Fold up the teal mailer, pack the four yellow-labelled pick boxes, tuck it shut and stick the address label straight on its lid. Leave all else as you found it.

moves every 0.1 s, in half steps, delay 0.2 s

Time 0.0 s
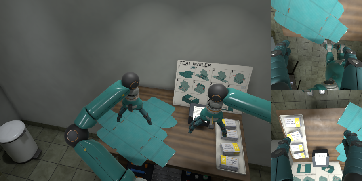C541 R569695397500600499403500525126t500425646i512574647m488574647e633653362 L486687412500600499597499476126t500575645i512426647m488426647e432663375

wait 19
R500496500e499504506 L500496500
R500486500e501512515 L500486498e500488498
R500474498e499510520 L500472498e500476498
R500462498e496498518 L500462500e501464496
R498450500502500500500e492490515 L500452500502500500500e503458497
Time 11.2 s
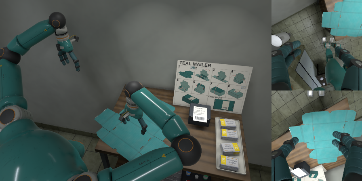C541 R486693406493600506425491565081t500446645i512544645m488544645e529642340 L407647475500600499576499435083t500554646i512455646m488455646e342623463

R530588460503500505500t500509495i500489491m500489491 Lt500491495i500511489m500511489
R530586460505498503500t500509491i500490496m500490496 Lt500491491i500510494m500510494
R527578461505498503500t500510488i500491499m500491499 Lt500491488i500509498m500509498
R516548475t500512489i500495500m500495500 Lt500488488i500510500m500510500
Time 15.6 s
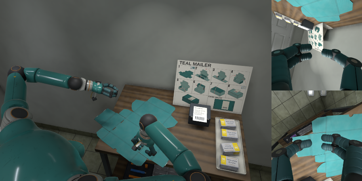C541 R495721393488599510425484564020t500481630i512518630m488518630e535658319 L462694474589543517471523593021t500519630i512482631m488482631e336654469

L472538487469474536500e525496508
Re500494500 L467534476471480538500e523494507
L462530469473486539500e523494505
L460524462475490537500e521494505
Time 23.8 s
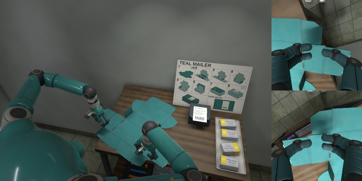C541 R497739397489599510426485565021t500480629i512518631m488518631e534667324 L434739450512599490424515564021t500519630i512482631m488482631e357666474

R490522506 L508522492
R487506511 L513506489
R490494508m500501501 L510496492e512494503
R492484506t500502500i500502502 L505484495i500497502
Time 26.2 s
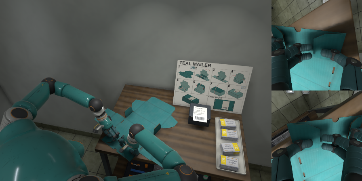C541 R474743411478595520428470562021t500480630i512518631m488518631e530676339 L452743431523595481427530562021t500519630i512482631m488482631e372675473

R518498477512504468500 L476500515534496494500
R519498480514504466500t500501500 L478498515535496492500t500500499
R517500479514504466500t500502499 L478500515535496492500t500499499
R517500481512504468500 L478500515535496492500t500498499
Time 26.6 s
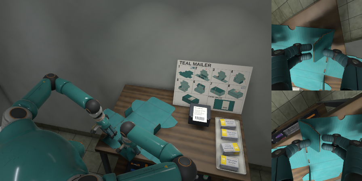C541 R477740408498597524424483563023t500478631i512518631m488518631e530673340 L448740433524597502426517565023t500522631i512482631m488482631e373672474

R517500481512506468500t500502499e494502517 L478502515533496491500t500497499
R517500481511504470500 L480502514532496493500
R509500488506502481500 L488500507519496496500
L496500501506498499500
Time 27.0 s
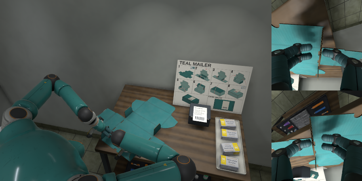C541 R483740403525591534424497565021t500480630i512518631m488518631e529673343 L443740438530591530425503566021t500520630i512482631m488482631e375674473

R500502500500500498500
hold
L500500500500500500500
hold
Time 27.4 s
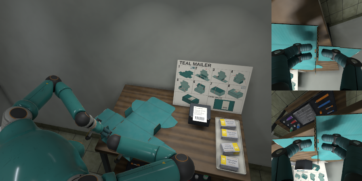C541 R484740402531588536424500565020t500481630i512518631m488518631e529674344 L442740439530588536424500565020t500519629i512482631m488482631e376675473

Rt500490506i500510507m500510507
Rt500462512i500538514m500538514
Rt500434504i500565507m500567506
Rt500432491i500569492m500568493
Rt500454485m500546485
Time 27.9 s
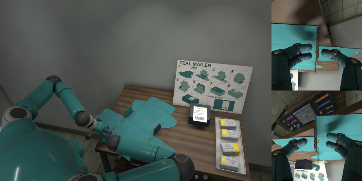C541 R483740402531588536424500565065t500458641i512541643m488540643e529674344 L442740439530588536424500565020t500519629i512482631m488482631e376675473

Ri500522488m500522488
Rt500492494i500510493m500510493
Rt500496497i500505496
Rt500502502i500496502m500495502 L500498500
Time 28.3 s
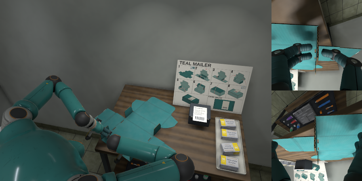C541 R483740402531588536424500565126t500401628i512598632m488599631e529674344 L442740439530588536424500565020t500519629i512482631m488482631e376675473

R500496498t500511510i500487508m500488508 L501488502498500501500
R499494498t500512510m500488508 L505476505495500505500
R498492500t500514511i500489508m500488508 L507470506492500506500
R498492500t500515510i500490507 L507470504492500506500
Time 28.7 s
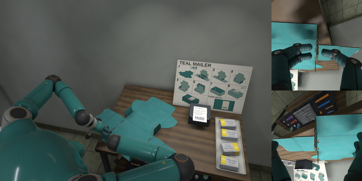C541 R483739402531588536424500565126t500405632i512593635m488593634e529674343 L442738439530589535424500565020t500519629i512482631m488482631e375674473

R499492498t500514509i500486509m500486509 L507470504492500506500
R497492497500502500500t500514505i500485507m500487507 L505470505492500506500
R497492497t500511502i500486504m500487505 L507470506492500506500
R498494500t500507501i500487502m500486502 L509474506492498506500
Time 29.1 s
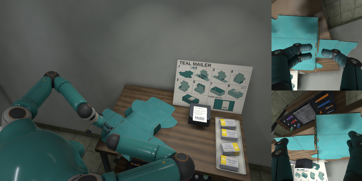C541 R483737402531588535424500566126t500422644i512580644m488581643e529673344 L443732440525592530424500565020t500519629i512482631m488482631e375668474

R500496500t500501500i500487500m500488500 L519486505492500508500e515482499
Ri500488500m500488500 L530502505489500512500e525490498
Rt500502500i500488500m500488500 L536510504487500511500
Rt500510500i500488500m500488500 L536510504485500511500
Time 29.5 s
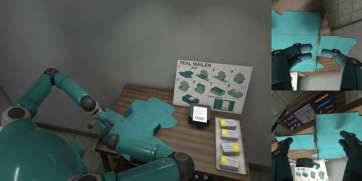C541 R483736401531588535425500566116t500430646i512562647m488563647e529672344 L446727441520595524424500565020t500519629i512482631m488482631e377664474

Rt500512500i500488500m500488500 L536508506485500511500
Rt500511500i500488500m500488500 L536508506487500511500
Rt500509500i500488500m500488500 L538510505487500511500
Rt500509500i500488500m500488500 L536510504487500511500
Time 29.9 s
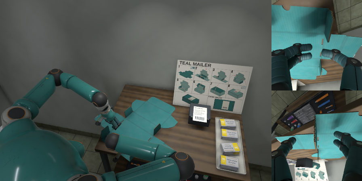C541 R483736401531588535425500566088t500441646i512546647m488547647e529672344 L455730442510599512424500565020t500519629i512482631m488482631e385665472

Rt500510500i500488500m500488500 L532514503489500510500
Rt500510500i500488500m500488500 L528516502492500506500
Rt500511500i500488500m500488500 L522520503495500503500
Rt500510500i500488500m500488500 L518524500
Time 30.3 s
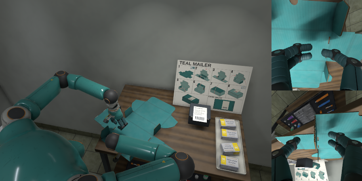C541 R483736401531588535425500566063t500453646i512532647m488533647e529672344 L462733442502600504424499565020t500519629i512482631m488482631e392667470

Rt500511500i500488500m500488500 L518526500
Rt500512500i500489500m500488500 L518526500
Rt500512500i500495500m500495500 L518524500
Rt500513500i500496500m500495500 L516524500
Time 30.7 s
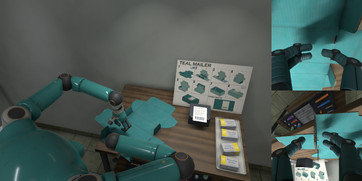C541 R483736401531588535425500566039t500464646i512520647m488521647e529672344 L466738443502600503424500565020t500519629i512482631m488482631e395670468

Rt500513500 L515524499
Rt500504500m500498500 L513524497
Rt500506497i500494498m500494498 L509520496
Rt500505500i500499500m500499500 L507518496
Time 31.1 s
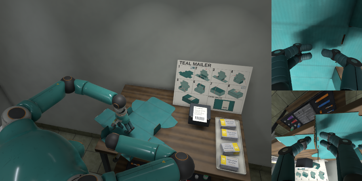C541 R483736401531588535425500566019t500479646i512515647m488515647e529672344 L469743442502600503424500565020t500519629i512482631m488482631e398673467

Rt500507498i500496499m500496499 L505518495
Rt500512496i500493497m500493497 L505518495
Rt500501500i500502500m500502500 L505518497
Ri500504501m500504501 L505516497
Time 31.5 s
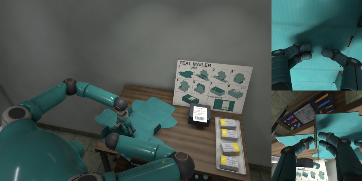C541 R483736401531588535425500566009t500485644i512511646m488512646e529672344 L470747441502600503424500565020t500519629i512482631m488482631e400675465

Rt500495503 L502512499
Li500498501
Rt500504501i500496501m500496501
Rt500505500 Lt500500501i500497502
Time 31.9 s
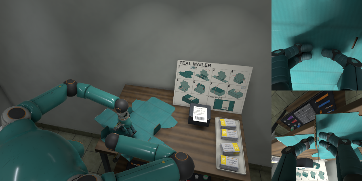C541 R482736401531588535425500566011t500485645i512513646m488513646e529672344 L471749441502600503424500565019t500519629i512484629m488482630e401677464

Rt500506500i500495500m500495500 Lt500500502i500496503m500499501
Rt500506500i500494500m500494500
Rt500506500i500494500m500494500
Rt500506497i500495498m500495498 Lt500501502i500495503
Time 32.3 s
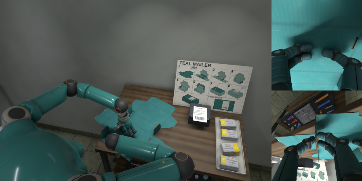C541 R482736401531588535425500566001t500490646i512509647m488509647e529672344 L471749441502600503424500565019t500519629i512484629m488482630e401677464

Rt500514492i500489494m500489494 Lm500499501
Rt500522486i500483490m500483490 Lt500501503i500494504
Lm500499502
Rt500522487i500482491m500483491
Li500494504
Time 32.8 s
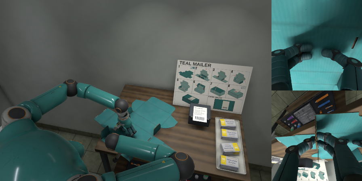C541 R483736401531588535425500566000t500493645i512507646m488507646e529673344 L471748441502600503424500565019t500518629i512483630m488482631e401677464

Lt500502502i500494504
Li500493504m500498501
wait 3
Li500492504
R502496500
Lt500503503
R500498500
R499498498 L499512498
R489498485 L489512487
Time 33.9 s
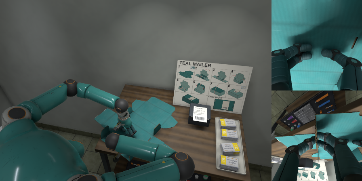C541 R483736401531588535425500566000t500493645i512507646m488507646e529672344 L471748441502600503424500565020t500519629i512482630m488482631e401677465

R481498477498500501500 L479514477i500492504m500498500
R489494487490500508500 L478518479i500494504m500499500
R501490502482500516500 L484522488t500503502m500500499
R513488513475500521500 L489524493m500501499
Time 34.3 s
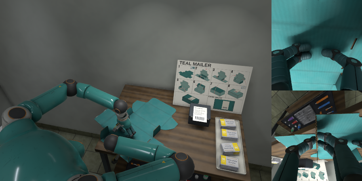C541 R481736399531589535425500566000t500493645i512507646m488507646e529673344 L470748438503600503424500565022t500519630i512480631m488481631e400677465

R518486519472500524500 Lt500502501i500497503
R519488523471500526500 Lt500498499i500501500m500502499
R521490525474500525500 Lt500496498i500504499m500504498
R523492526474500525500 Lt500493498i500506499m500506498
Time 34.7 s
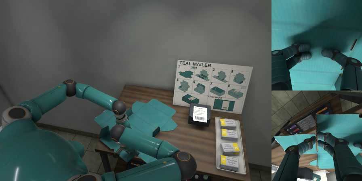C541 R482735400514598516425501566000t500493645i512507647m488507646e530668343 L469748437503600503424501564022t500519629i512480630m488481630e400677465

R523494526471500526500 Lt500494499i500506500m500505499
R520498527471500526500 Lt500497500i500503501
R520502527474500525500 Lt500500501i500501502m500501501
R521506525472500524500 Lt500503502m500498502
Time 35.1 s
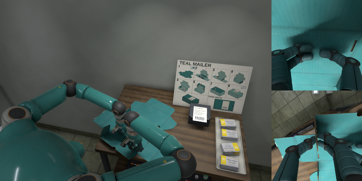C541 R486734404495600494425500566000t500493645i512506646m488507646e529668346 L469749437503600503424501564009t500512626i512485627m488487628e400678465

R521512523472500524500 Lt500504502i500499503m500497502
R521516523472500524500 Lt500505503i500498503
R521520523472502524500 Lm500496502
R520524521470502524500
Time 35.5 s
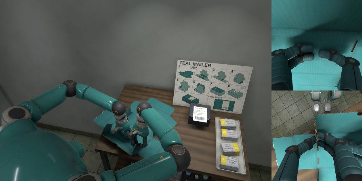C541 R489734408477594474424500565000t500493645i512506646m488507646e524671354 L469749437503600503424501564009t500513626i512486627m488487628e400678465

R518526519470500524500 Lt500505504i500497504m500496503
R517528516474500523500
R515530514477500519500
R507520506488500507500t500521489i500483492m500481491 Lt500505503
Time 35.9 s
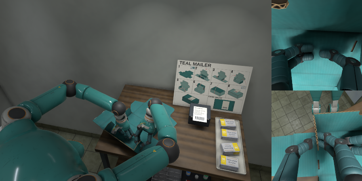C541 R492736412462581457425500566000t500493645i512506646m488507646e517676363 L469749437503600503423501564011t500514626i512486627m488487628e400678465

R497506495509500490500e523488481 Lm500496502
R493496488521500478500
R490492483527500473500 Li500497503
R488490483529500474500
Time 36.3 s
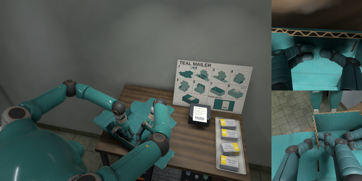C541 R492737413458577452425500566000t500493645i512506646m488508647e516676366 L469749437503600503424501564012t500515626i512486627m488486628e400677465

R486492482531500474500
R484492482531500474500m500480489
R484492480529500474500
R486492482523500479500
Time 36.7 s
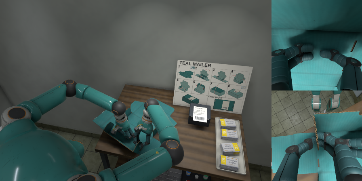C541 R490735410472590468425500566000t500493645i512506646m488508647e523671356 L469749437503600503424501564013t500515626i512486627m488486628e400678465

R492496492515500489500
R498498500
hold
hold
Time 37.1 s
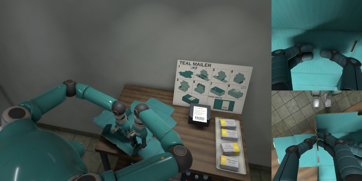C541 R487734407486598485424499566000t500493645i512506646m488507647e528668348 L469749437503600503424501564013t500515626i512486627m488486628e400678465

Rt500514493i500488495m500487494
Rt500503499i500497499m500497499
Rt500499500i500501500m500501500
Rt500498500i500502500m500502500
Rt500497499i500503499m500503499
Rt500495499i500506499m500505499
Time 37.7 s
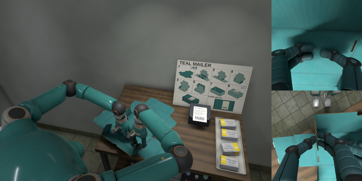C541 R487733407486598485425499566001t500491646i512508647m488509647e528668348 L469749437503600503424501564013t500515626i512486627m488485628e400677465

Rt500488500i500512500m500511500
hold
hold
hold
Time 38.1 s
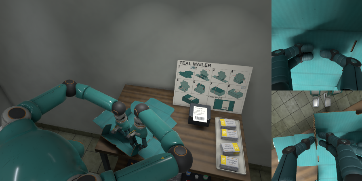C541 R487733407486598485425499566011t500485645i512513646m488514646e528668348 L469749437503600503424501564013t500515626i512486627m488485628e400677465

hold
hold
R502488500500500498500
R503452503501500496500e504466501
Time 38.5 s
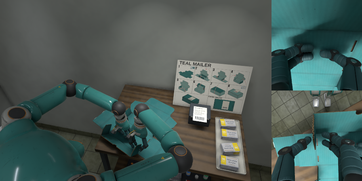C541 R487733407486598485425499566026t500478646i512520647m488520647e528668348 L469749437503600503424501564013t500515626i512486627m488485628e400677465

R508428510503502497500e504452501 Le502502500
R522442528505500495500
R539470544508500494500
R552496559508500494500
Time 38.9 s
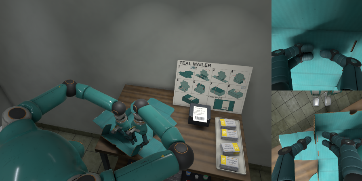C541 R488725407488598486425500566026t500478646i512521647m488521647e528662348 L469749437503600503424501564013t500515626i512486627m488485628e400677465

R560510569508500494500
R563514572508500494500
R564516570508500494500
R564516570508500492500
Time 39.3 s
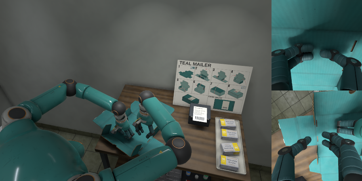C541 R499722419492599491425500566026t500478646i512521647m488521647e526661353 L469749437503600503424501564013t500515626i512486627m488485628e400677465

R555514564508500492500e474500539
R530508538
R509504512
hold
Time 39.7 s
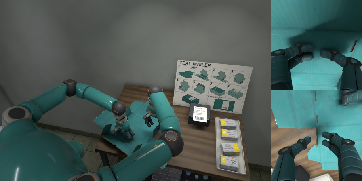C541 R512725434497600496425500566026t500478646i512521647m488521647e521662362 L469749437503600503424501564013t500515626i512486627m488485628e400677465

hold
hold
hold
R501502502
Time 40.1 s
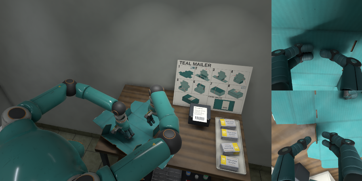C541 R513725436498600498425500566026t500478646i512521647m488521647e520662363 L469749437503600503424501564013t500515626i512486627m488485628e400677465

R501504502
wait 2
R505520505492498506500
R508540510482498514500
R509550512479498518500
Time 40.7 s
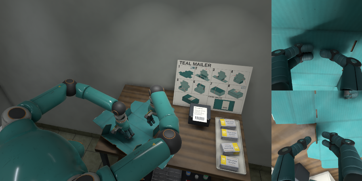C541 R513726436498600498425500566026t500478646i512521647m488521647e520662363 L469749437503600503424501564013t500515626i512486627m488485628e400677465

R508544510482498514500
R505528505490498508500
hold
R502500500500500500500
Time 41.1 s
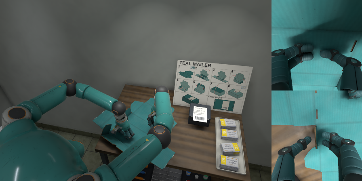C541 R514735437487598484424500565026t500478646i512521647m488521647e510668373 L469749437503600503424501564013t500515626i512486627m488485628e400677465

Rt500505500i500495500m500495500
Ri500494500
Rt500505500i500494500m500494500
Rt500505500i500494500m500494500
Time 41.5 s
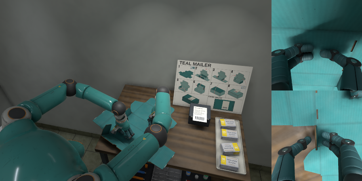C541 R514736437485597483423500564024t500478646i512520647m488520647e509669375 L469749437503600503424501564013t500515626i512486627m488485628e400677465

Rt500505500i500494500m500494500
Rt500505500i500494500m500494500
Rt500505500i500494500m500494500
Rt500505500i500494500m500494500
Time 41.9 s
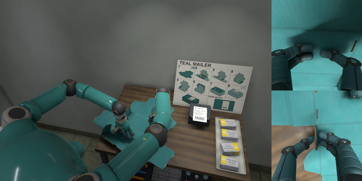C541 R514736437486597483423500564010t500485646i512512647m488513647e509669375 L469749437503600503424501564013t500515626i512486627m488485628e400677465

Rt500505500m500495500
Rt500501499i500498499m500498499
Rt500507496i500494497m500494497
Rt500513493i500489495m500490495
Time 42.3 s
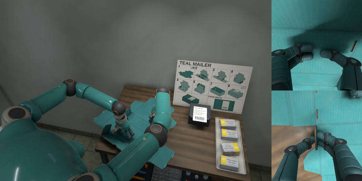C541 R514735438486597483423500564000t500490646i512507648m488507648e509669375 L469749437503600503424501564013t500515626i512486627m488485628e400677465

Rt500517491i500487493m500487493
hold
R501500502500500498500i500487494m500488494
R499496498508500492500t500516492
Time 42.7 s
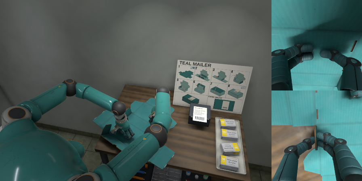C541 R514736437486597483423500564000t500491645i512506647m488506646e509669375 L469749437503600503424501564013t500515626i512486627m488485628e400677465

R494492492518500486500
R491492486523500481500
R487492485526500477500
R486492482528500478500e543480440
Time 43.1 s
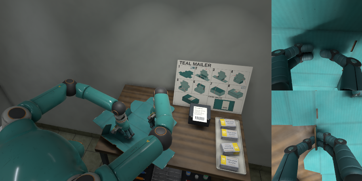C541 R514735437491599489423500564000t500491645i512506646m488506646e514668369 L469749437503600503424501564013t500515626i512486627m488485628e400677465

R484492482528500478500
R484494482528500478500
R484498482528500478500
R482498481528500476500
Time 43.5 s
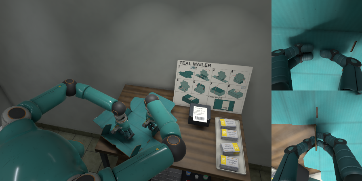C541 R512734434509599510424501565000t500491645i512506646m488506646e524665356 L469749436503600503424501565013t500515626i512486627m488485628e400677465

R480502481528498476500
R478508479523498479500
R477516476518500486500
R475524474508500494500
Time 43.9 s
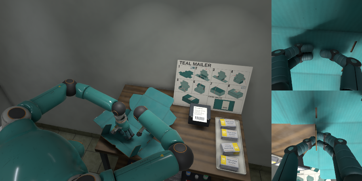C541 R508733430528590533424500565000t500491645i512506646m488505646e529665346 L468749436503600502424501565013t500515626i512486627m488485628e400677465

R474536469495500503500
R476546470486500509500
R480552473483500512500
R488546483486500509500i500485492
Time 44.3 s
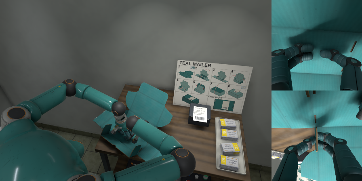C541 R504734426532586539424499565000t500492644i512506647m488505645e529667345 L468749436503600503424501565013t500515626i512485627m488485628e400677465

R498530491490500506500
R503520497t500514494i500483491m500489496
hold
hold
